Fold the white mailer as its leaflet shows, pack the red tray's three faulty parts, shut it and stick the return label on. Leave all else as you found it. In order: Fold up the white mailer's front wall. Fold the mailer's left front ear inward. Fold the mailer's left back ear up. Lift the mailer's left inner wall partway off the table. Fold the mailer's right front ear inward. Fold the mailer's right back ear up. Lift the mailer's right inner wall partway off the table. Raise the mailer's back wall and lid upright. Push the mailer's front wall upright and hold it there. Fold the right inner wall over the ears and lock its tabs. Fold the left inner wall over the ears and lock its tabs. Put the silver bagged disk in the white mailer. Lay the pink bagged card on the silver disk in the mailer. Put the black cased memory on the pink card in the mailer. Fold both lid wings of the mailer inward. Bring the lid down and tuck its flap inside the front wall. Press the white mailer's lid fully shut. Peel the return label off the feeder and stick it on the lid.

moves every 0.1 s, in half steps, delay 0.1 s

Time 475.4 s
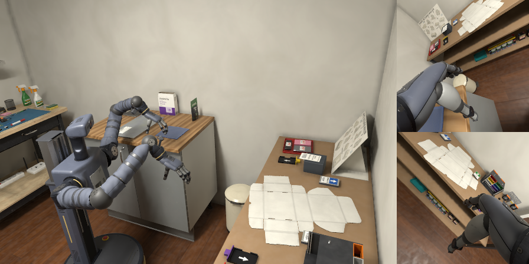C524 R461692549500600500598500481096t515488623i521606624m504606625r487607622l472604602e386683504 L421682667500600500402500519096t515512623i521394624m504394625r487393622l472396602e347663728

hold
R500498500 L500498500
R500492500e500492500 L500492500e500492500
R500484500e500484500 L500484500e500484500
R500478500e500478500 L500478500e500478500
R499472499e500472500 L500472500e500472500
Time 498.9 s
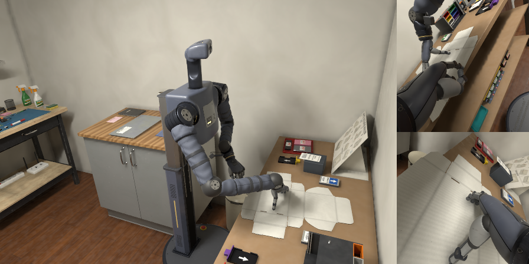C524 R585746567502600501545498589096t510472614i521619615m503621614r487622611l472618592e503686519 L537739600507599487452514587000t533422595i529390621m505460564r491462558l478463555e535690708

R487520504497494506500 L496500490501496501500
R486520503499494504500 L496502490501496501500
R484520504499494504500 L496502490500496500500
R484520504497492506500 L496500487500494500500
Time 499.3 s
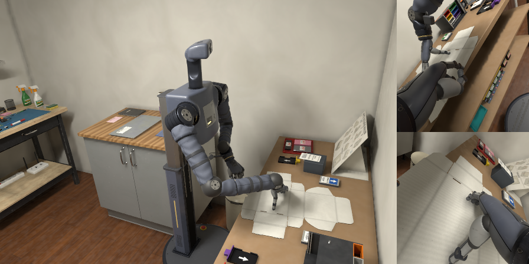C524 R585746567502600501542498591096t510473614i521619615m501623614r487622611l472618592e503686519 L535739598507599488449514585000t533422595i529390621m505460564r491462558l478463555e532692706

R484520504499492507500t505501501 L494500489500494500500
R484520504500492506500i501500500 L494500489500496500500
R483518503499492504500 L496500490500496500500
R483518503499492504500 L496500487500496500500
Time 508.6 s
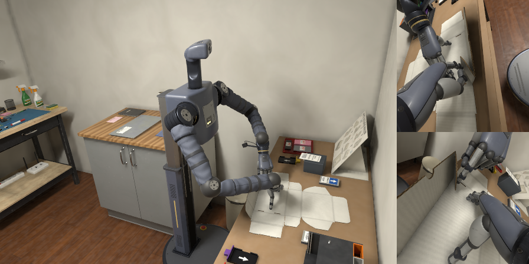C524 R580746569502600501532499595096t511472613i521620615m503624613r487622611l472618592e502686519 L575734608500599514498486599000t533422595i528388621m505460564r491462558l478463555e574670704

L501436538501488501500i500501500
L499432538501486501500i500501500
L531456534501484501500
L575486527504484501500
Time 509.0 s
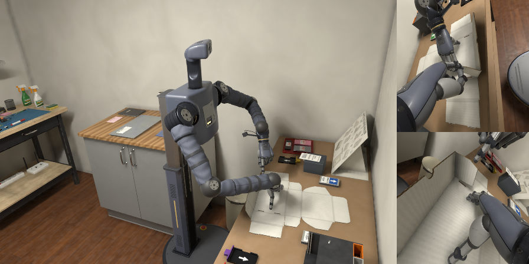C524 R580746569502600501532499595096t511472613i521620615m502624613r487622611l472618592e502686519 L576720616498599513490487599000t533422595i529390621m505460564r491462558l478463555e574659713

L602506520504484501500
L609514515504484501500
L609516515504486501500
L607518514504486501500
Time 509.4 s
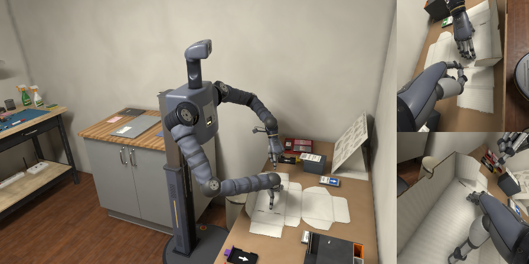C524 R580746569502600501532499595096t512472613i521620615m503624613r487622611l472618592e502686519 L594719622496599516478484596000t533422595i529390621m505460564r491462558l478463555e575655714

L600534513503488500500
L588552511503490500500
L555574507503492500500
L523588500
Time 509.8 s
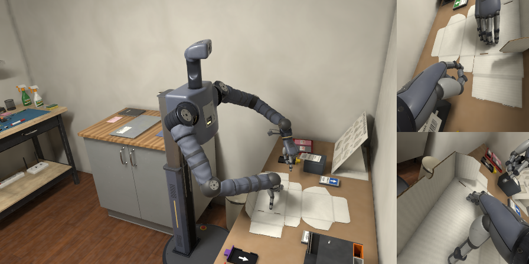C524 R580746569502600501532499595096t511472613i521620615m502624613r487622611l472618592e502686519 L615725625493598517469481593000t533422595i529390621m505460564r491462558l478463555e578658709

L504582499
L501562496
L500536497
hold
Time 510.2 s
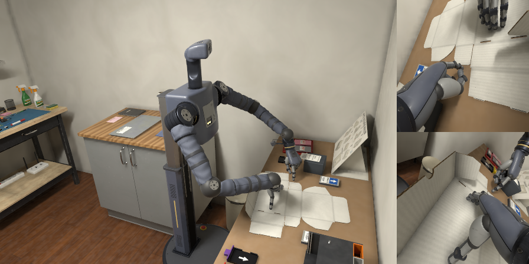C524 R580746569502600501532499595096t512472613i521620615m503624613r487622611l472618592e502686519 L618740625493598518468481593000t533422595i529390621m505460564r491462559l478463555e577665704

hold
hold
L499506482
L494508469500500500500
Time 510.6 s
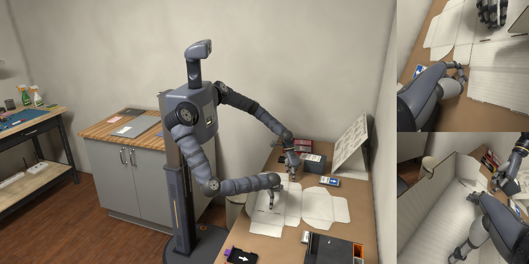C524 R580746569502600501532499595096t511472613i521620615m502624613r487622611l472618592e502686519 L618742625494598517467482593000t533422595i529390621m505460564r491462559l478463555e577665704

L494514477487502496500
L493522490473502493500i502496499e480502523
L493526499467502490500
L493522499466502489500i505489497
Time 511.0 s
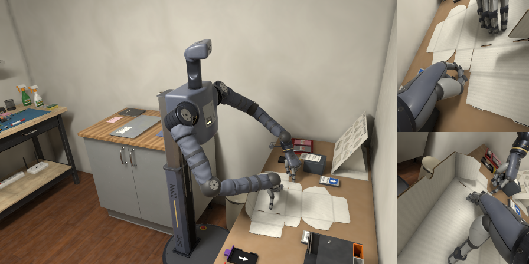C524 R580746569502600501532499595096t511472613i521620615m502624613r487622611l472618592e502686519 L617744621498600506467494594000t533422595i525399624m505460564r491462559l478463555e575666705

L494510494470502490500i505487496
L497494489476502493500
L496480484484502496500i506486495
L496476482i507484494
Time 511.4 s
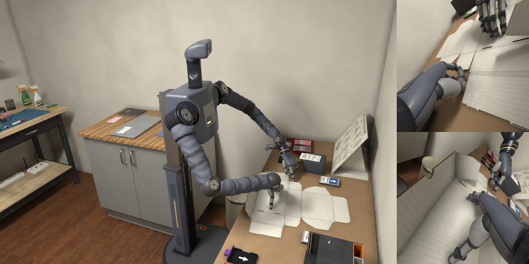C524 R580746569502600501532499595096t512471613i521620615m503624613r487622611l472618592e502686519 L617746622505599486467515593000t533422595i525398624m505460564r491462559l478463555e570666711

L501480493507502504500i508484493
L506490506518502510500i509483493
Ri500498501 L507502510524502510500i507489494
L508510506525502508500i505492496
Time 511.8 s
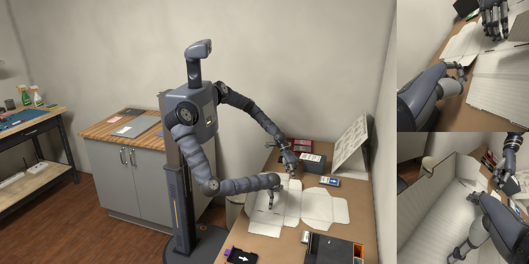C524 R580746569502600501532498595096t514471613i521620615m502623613r487622611l472618592e502686519 L617741622504599487467513593000t533422595i530389621m505460564r491462559l478463555e571664712

L507516501527502510500i503493496
L506516497524502510500
L500510486514500506500i502496498
L496506479504500501500i501496498
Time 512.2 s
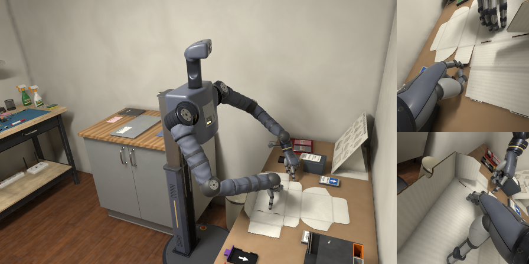C524 R580746569502600501532498595096t514471613i521620615m503623613r487622611l472618592e502686519 L618744625498600506467494594000t533422595i532384619m505460564r491462558l478463555e575664707

L494506480486502497500i500497499
L493510484473502493500i501496498
L494508489466502489500i503495497
Rt501507504 L496502487466502489500
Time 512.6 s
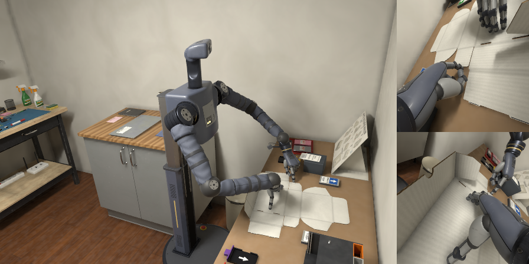C524 R580746569502600501532498595096t514471613i521620615m503623613r487622611l472618592e502686519 L617745623501600498467502594000t533422595i528391622m505460564r491462559l478463555e573666708

L496490484479500493500i505491496
L494478480493502499500i505492497
L493468473503504503500i506492497
L491466466508502506500i506491496
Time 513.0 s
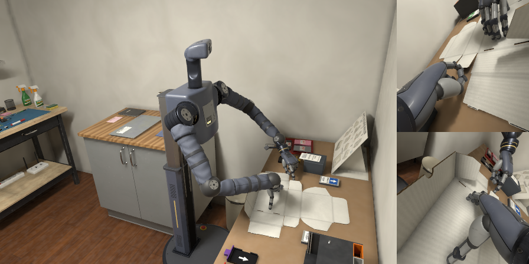C524 R580746569502600501532498595096t514471613i521620615m503623613r487622611l472618592e502686519 L617743621507598482467519592000t533422595i526394622m505460564r491462558l478463555e570665712

L489468463511502506500i507489496
L487472459514504506500i508487495
L484478451517504508500i509485495
L486484443520502508500i507489495
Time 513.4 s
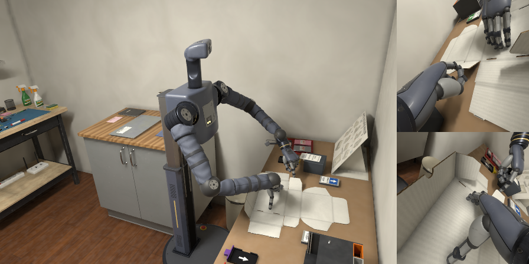C524 R580746569502600501532498595096t514471613i521620615m503623613r487622611l472618592e502686519 L615735616504599489466512593000t533422595i529392621m505460564r491462558l478463555e572664710

L487484445518502507500i504492496
L487490445518502507500
L489498443518500507500i499499500
L489506443520500506500i497502501e528514432
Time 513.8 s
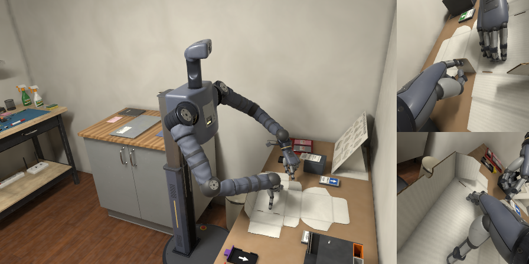C524 R580746569502600501532499595096t514471613i521620615m503623613r487622611l472618592e502686519 L611732605498600503467497595000t533422595i535380617m505460564r491462558l478463555e577668699

L489520449514500506500i499504502
L491532458i499501501
L493540470501500501500i498502501
L497536483i498500501
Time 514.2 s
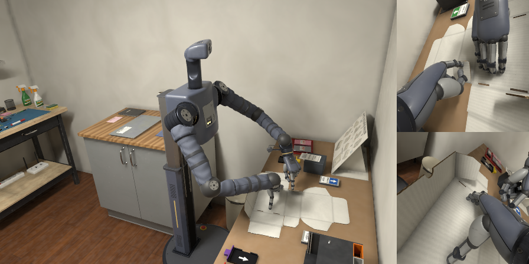C524 R580746569502600501532499595096t514471613i521620615m503623613r487622611l472618592e502686519 L608735595495599513467486594000t533422595i533383618m505460564r491462558l478463555e581672687

L506502503i497502501
L513466521i497503501
L516448533
L516448538i498502501
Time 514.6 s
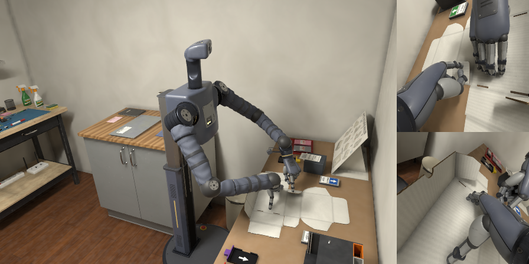C524 R580746569502600501532499595096t514471613i521620615m503623613r487622611l472618592e502686519 L608735595495599513467486594000t533422595i530386620m505460564r491462558l478463555e581672687

L516446549i499504501
L513450561501502501500i500503501
L507474578501504501500
L501498592
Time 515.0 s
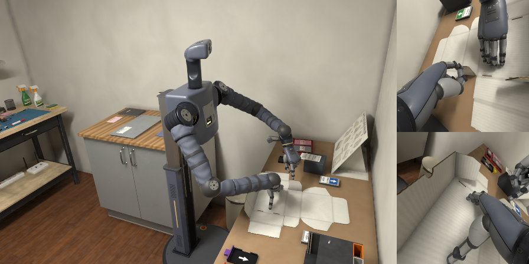C524 R580746569502600501532499595096t514471613i521620615m503623613r487622611l472618592e502686518 L610723606495599513468486594000t533422595i528390621m505460564r491462558l478463555e581665698

L499512600501504501500
L499514598
L497518596501504501500
L490524595501504501500
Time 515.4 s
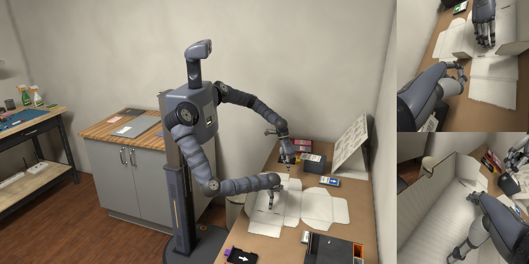C524 R580746569502600501532498595096t514471613i521620615m503623613r487622611l472618592e502686518 L609724627496599513470486594000t533422595i528390621m505460564r491462559l478463555e575656714

L482534589503502503500
L475544582506502503500
L470552569506502503500
L469558554506500503500
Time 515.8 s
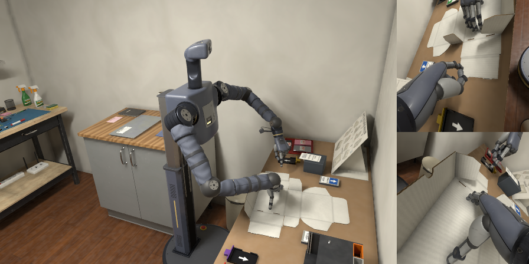C524 R580746569502600501532498595096t514471613i521620615m503623613r487622611l472618592e502686518 L606729644495599515472484595000t533422595i528390621m505460564r491462559l478463555e567647725

L482558530
L494552508
L503532497
hold
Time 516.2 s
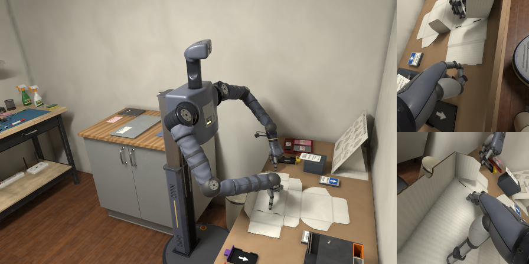C524 R580746569502600501532498595096t514471613i521620615m503623613r487622611l472618592e502686518 L600740655494598518473481594000t533422595i528390621m505460564r491462559l478463555e565648727

hold
L501506490
L500506480503502500500
L499506476
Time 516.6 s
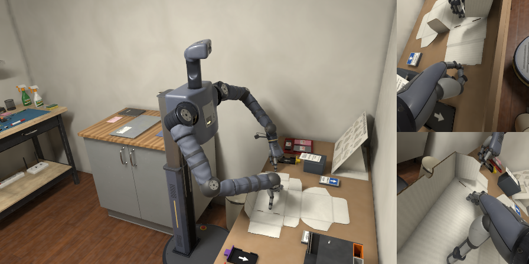C524 R580746569502600501532499595096t514471613i521620615m502623613r487622611l472618592e502686519 L600742654495598517473482595000t533422595i529391621m505460564r491462559l478463555e565649727

L499508476501502501500i501499500
L496514484487502499500
L496522493473502496500i504493498
L496522499472502494500i504492498
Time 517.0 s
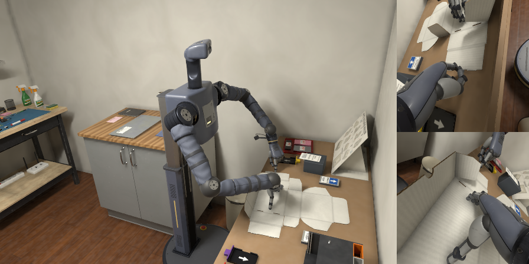C524 R580746569502600501532498595096t514471613i521620615m502623613r487622611l472618592e502686518 L599742650496599515473485595000t533422595i525399624m505460564r491462558l478463555e565650726

L497520497475502494500i505491497
L497516497477502494500i506489497
L497502494480502494500i506488496
L497484489482502496500i507487495
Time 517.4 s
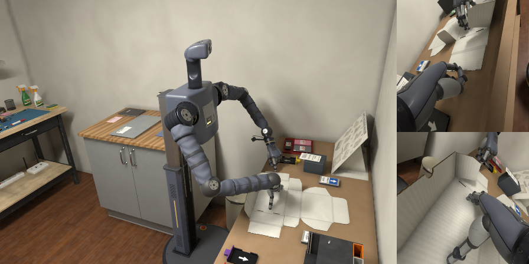C524 R580746569502600501532498595096t514471613i521620615m503623613r487622611l472618592e502686518 L599746650502600492473509596000t533422595i525400624m505460564r491462559l478463555e561649729

L496476482486502497500i508485494
L494474477490502499500i509484494
L493476476i509482494
L492480477i509481493
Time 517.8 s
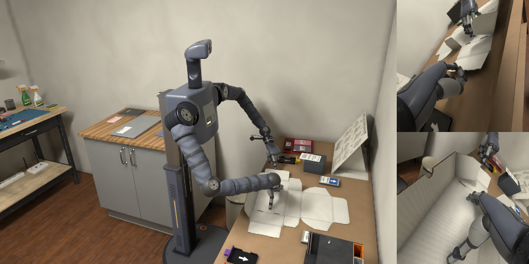C524 R580746569502600501532498595096t514471613i521619615m503623613r487622611l472618592e502686518 L599741649506598482473519594000t533422595i526401624m505460564r491462559l478463555e557649731

L499488493508504506500i510480492
L506498508520504508500i510478490
L508512511525504508500i510481491
L507524510527504510500i508482490
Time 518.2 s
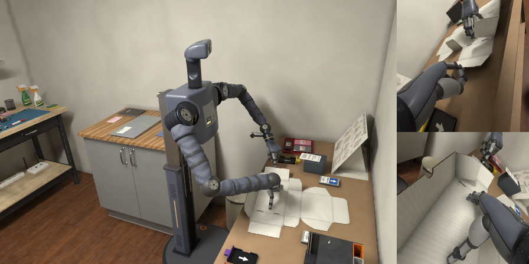C524 R580746569502600501532498595096t514471613i521619615m503623613r487622611l472618592e502686518 L599738650504599487473513595000t533422595i530392622m505460564r491462559l478463555e560644731

L507532504527502510500i506484491
L506532497525502508500i505487492
L503520486516502504500i504488493
L499506479i504488493
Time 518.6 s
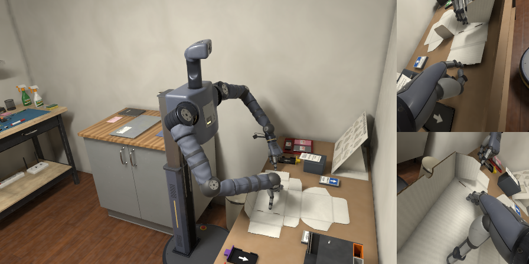C524 R580746569502600501532498595096t514471613i521619615m503623613r487622611l472618592e502686518 L600743654499600504473496596000t533422595i532385619m505460564r491462559l478463555e564646728

L496500473i503488493
L493502470496500501500i503489494
L494506475484502499500i504488494
L494508480473502496500i505487494
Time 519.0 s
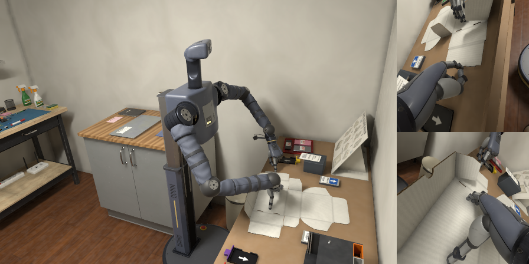C524 R580746569502600501532498595096t514471613i521619615m502623613r487622611l472618592e502686518 L600744653498600508473492596000t533422595i529389621m505460564r491462559l478463555e564648727

L494492480470502493500
L494472477470502493500i508482492
L493456473477502494500
L493450467486504497500i509481491
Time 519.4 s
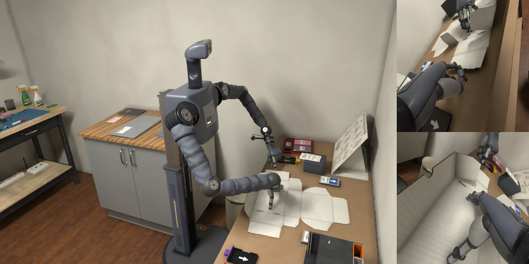C524 R580746569502600501532498595096t514471613i521619615m503623613r487622611l472618592e502686518 L599743651503599490473510596000t533422595i526396623m505460564r491462558l478463555e561646730

L493448462494504500500i508482491
L497448469501502501500i504493494
L494450472504500501500i502494495
L493454470506500503500i501496497
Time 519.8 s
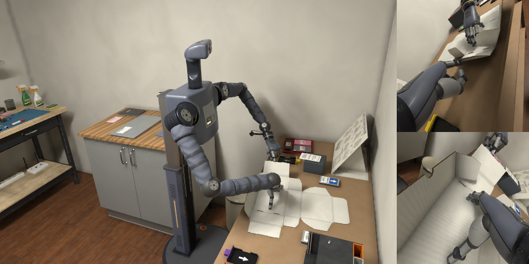C524 R580746569502600501532498595096t514471613i521620615m503623613r487622611l472618592e502686519 L597731644504598482474518595000t533422595i535378615m505460564r491462558l478463555e561641732

L493456465508500503500
L491458460508500503500i500501500
L490466453506500503500i499502501
L487476448i498504502
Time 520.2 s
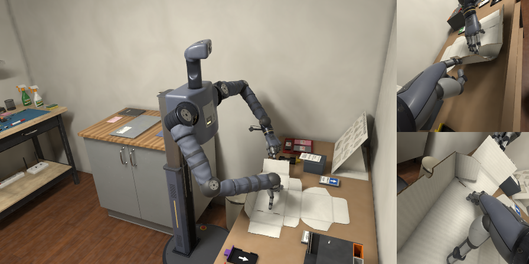C524 R580746569502600501532498595096t514471613i521620615m503623613r487622611l472618592e502686518 L594721638504599488474513596000t533422595i535376614m505460564r491462559l478463555e563637731

L484486439i497505503
L483494435i497505503
L482506436i497504503
L482518439i497503502
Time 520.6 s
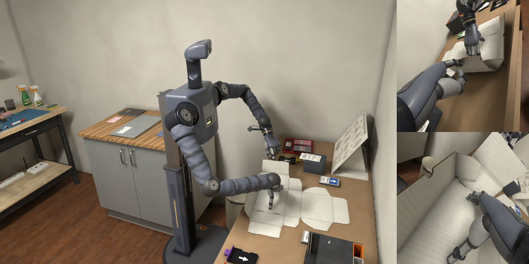C524 R580746569502600501532498595096t514471613i521620615m503623613r487622611l472618592e502686518 L591717627503599488474512596000t533422595i532382617m505460564r491462559l478463555e566645727

L484526442i498503502
L489528452i499505503
L503508494i499506503
L518482541504500501500i500506502
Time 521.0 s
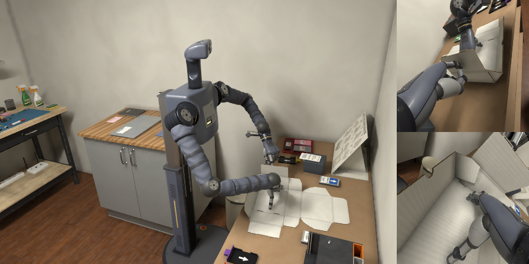C524 R580746569502600501532498595096t514471613i521620615m503623613r487622611l472618592e502686518 L586721614503599488474512596000t533422595i528387620m505460564r491462558l478463555e568658719

L527476564507500501500
L528484568i501502500
L530498569504500501500i501500500
R492532497m501496503 L531508571506500503500i501497499
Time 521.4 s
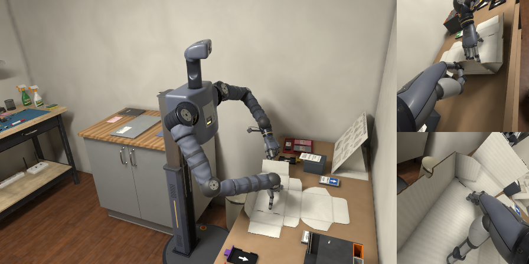C524 R580746569502600501532498595096t514471613i521620615m503623613r487622611l472618592e502686518 L590717625502600491474509596000t533422595i528394623m505460564r491462558l478463555e566647726

R494502489t501505502i500499500m501497502r500501500 L531504568506500503500
R496466476t501501501i500502499m501500501r500502499l499503497 L533492561508500503500i500497499
R500434469500502503500t502496497i500505497m501501499r500503498 L527458533508500503500
R497416469500506500500m501503498l499503497 L517428503508500503500
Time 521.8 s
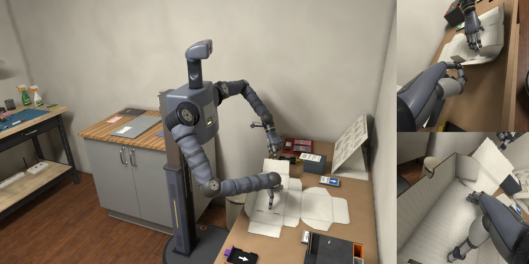C524 R579745567500600500532500595096t514475615i521619615m503622615r487623611l472618592e501685516 L595717639501600495474505596000t533422595i529392622m505460564r491462559l478463555e563636732

R482422465500514500500i500503498 L506444494
R470432459500522500500t500499499 L500478497
R463442458501528501500
R462448459501530501500
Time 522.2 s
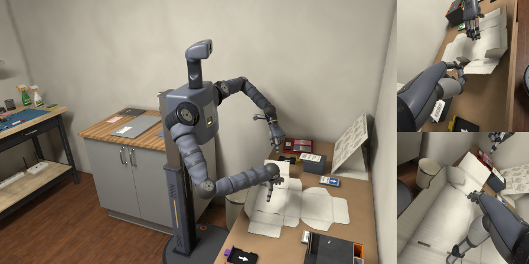C524 R577729560500600500539500592096t515469611i521624612m504625613r487625609l471621589e496680507 L598706641500600500474500597000t533422595i529391622m505460564r491462558l478463555e562632733

R458454460499532501500
R459456462499530501500
R473472476500518500500
R492490492500506500500
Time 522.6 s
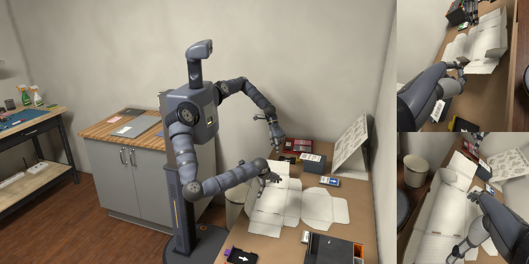C524 R567716550500600500561500579096t515469611i521624612m504625613r487625609l471621588e482676499 L598706641499600500474500597000t533422595i529391622m505460564r491462559l478463555e563632732

hold
L503502500
hold
hold
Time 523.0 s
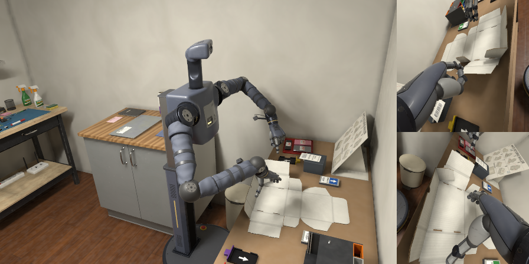C524 R566715549500600500564500577096t515469611i521624612m504625613r487625609l471621588e481675498 L599706641499600500474500597000t533422595i529391622m505460564r491462558l478463555e563632732

L497498500
R499502499 L497498500
hold
hold
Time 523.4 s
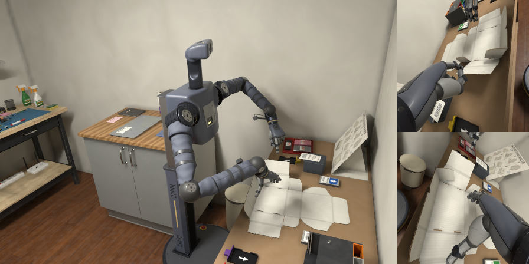C524 R566715549500600500564500577096t515469611i521624612m504625613r487625609l471621588e481675498 L598706641499600500474500596000t533422595i529391622m505460564r491462559l478463555e563632733

hold
Lt500501501i500499499
Lt500513515i499494497m500500509r499501503
Lt498551532i496487492m500485535r499498525l501503509
Lt488591522i493487491m499449550r496469552l498490539
Lt484594500i494486489m499420534r497421547l494449549
